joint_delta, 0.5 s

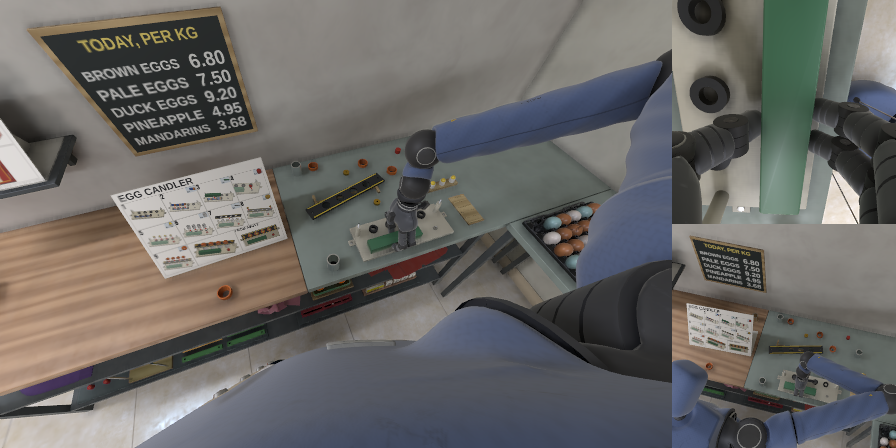R joints 92 59 -122 129 -65 -18 -29, 502 -331 46, 0 0 -100, -100 -9 0, 34, tips 0 -27 175, 15 29 177, -15 29 177. Torso joints 808. Base. Head -14 56. Camera 121 -24 792, 54 -13 -83, -25 -97 0

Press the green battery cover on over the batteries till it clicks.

R511500493508500499507485t500526489i500478493m500477493 T498 B500500500
